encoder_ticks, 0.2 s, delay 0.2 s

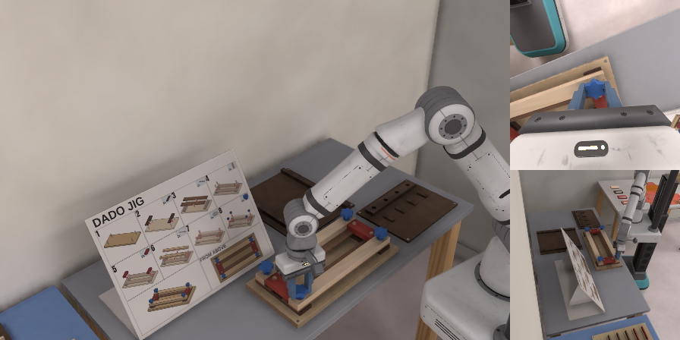R joints -65 32 103 0 45 68, 285 481 926, 0 0 -100, 6 100 0, 34. Torso joints 492. Base. Camera -525 1032 1922, 73 -40 -55, -50 -87 -4
1310,2407,3222,2050,2564,2825,34,492,0,0,2048

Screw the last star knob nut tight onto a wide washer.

1310,2407,3222,2049,2564,2836,60,492,0,0,2048
